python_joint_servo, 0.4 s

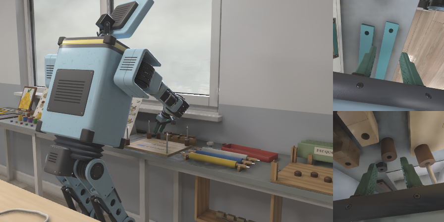R joints 77 5 -64 56 72 -66 -46, 578 42 813, 4 49 -87, -100 8 0, 44. L joints 108 60 -121 133 -115 67 -14, 316 262 836, 0 0 -100, -100 3 0, 44. Torso joints 458. Base. Camera -1097 -1169 1274, 81 56 -16, 57 -82 1
right.servo_j([1.345, 0.092, -1.119, 0.980, 1.254, -1.155, -0.805])
right.gripper.move(0.044)
left.servo_j([1.891, 1.054, -2.120, 2.325, -2.000, 1.174, -0.240])
left.gripper.move(0.044)
torso.move(0.458)
base.move(0.000, 0.000, 0.000)

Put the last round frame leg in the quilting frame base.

left.servo_j([1.909, 1.252, -2.138, 2.283, -1.980, 1.147, -0.480])
